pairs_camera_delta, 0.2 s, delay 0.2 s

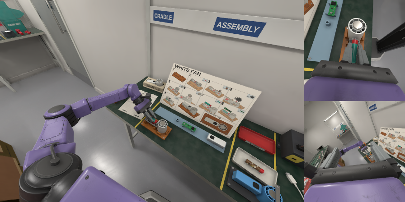R 276 42 120, -58 -53 62, 77 -13 62, 94. L 4 104 686, 59 79 17, -61 58 -54, 18. Base. Camera 1544, 0 -70 -72

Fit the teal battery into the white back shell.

R: position x=+0 y=+0 z=+0 | L: position x=+0 y=+7 z=+7 rotation rx=-0.1 ry=+0.1 rz=+0.0 grip=-4
